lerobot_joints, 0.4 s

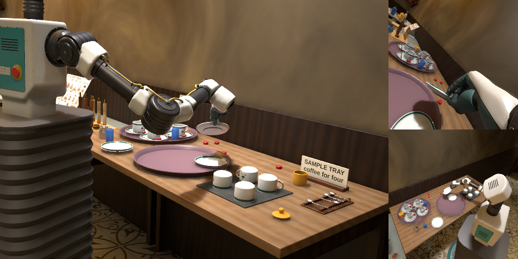R joints 12 56 95 91 -44 -37, 545 -406 981, 43 24 -87, 75 43 49, 0, tips 17 41 124, 28 51 125, 5 53 126, -10 43 56, -22 42 51. Torso joints 369. Base. Camera -958 -1182 1320, 84 49 -22, 51 -86 5
{"j1.pos": 11.5, "j2.pos": 56.1, "j3.pos": 95.2, "j4.pos": 91.2, "j5.pos": -44.2, "j6.pos": -37.0, "grip.pos": 0, "thumb_x.pos": 16.6, "thumb_y.pos": 41.4, "thumb_z.pos": 123.5, "index_x.pos": 27.6, "index_y.pos": 50.5, "index_z.pos": 124.8, "middle_x.pos": 4.9, "middle_y.pos": 53.1, "middle_z.pos": 126.1, "ring_x.pos": -9.9, "ring_y.pos": 42.8, "ring_z.pos": 56.1, "little_x.pos": -21.8, "little_y.pos": 41.5, "little_z.pos": 50.9, "t1.pos": 368.5, "forward.pos": 0.0, "left.pos": 0.0, "turn_left.pos": 0.0}

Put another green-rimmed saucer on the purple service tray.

{"j1.pos": 11.7, "j2.pos": 56.3, "j3.pos": 94.4, "j4.pos": 92.3, "j5.pos": -44.2, "j6.pos": -37.9, "grip.pos": 0, "thumb_x.pos": 16.3, "thumb_y.pos": 68.1, "thumb_z.pos": 110.3, "index_x.pos": 19.2, "index_y.pos": 36.2, "index_z.pos": 117.5, "middle_x.pos": 5.0, "middle_y.pos": 36.4, "middle_z.pos": 116.0, "ring_x.pos": -10.1, "ring_y.pos": 42.3, "ring_z.pos": 55.9, "little_x.pos": -21.3, "little_y.pos": 41.1, "little_z.pos": 51.2, "t1.pos": 368.6, "forward.pos": -2.5, "left.pos": 101.5, "turn_left.pos": 0.1}
